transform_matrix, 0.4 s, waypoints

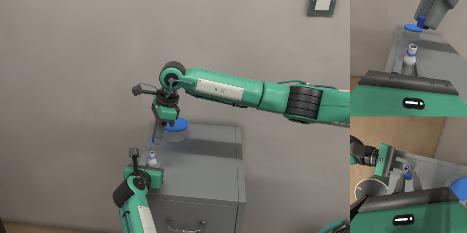R 745 109 141, 10 24 -97, 92 -38 0, 20. L 750 122 40, 61 -75 -26, -77 -63 0, 29. Camera 48 561 673, 70 -53 -48, -60 -80 0
right matrix: 0.369 0.924 0.101 0.745 0.893 -0.382 0.237 0.109 0.258 0.003 -0.966 0.141; gripper: 0.020
left matrix: 0.168 -0.773 0.611 0.750 -0.201 -0.634 -0.747 0.122 0.965 0.003 -0.262 0.040; gripper: 0.029

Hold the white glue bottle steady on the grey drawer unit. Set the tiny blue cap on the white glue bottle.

right matrix: 0.345 0.934 0.095 0.745 0.903 -0.358 0.239 0.126 0.257 0.003 -0.966 0.122; gripper: 0.000
left matrix: 0.168 -0.773 0.611 0.750 -0.202 -0.634 -0.746 0.122 0.965 0.003 -0.263 0.040; gripper: 0.000
